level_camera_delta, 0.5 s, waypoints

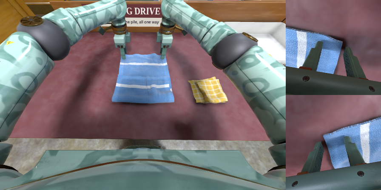R 114 379 471, 0 100 -6, -3 -6 -100, 42. L -110 382 474, -1 100 -6, 3 6 100, 42. Base. Head 0 62. Camera 405, 0 88 47, 100 0 0

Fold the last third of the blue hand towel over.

R500508500500500500500 L500508500500500500500 B500500500
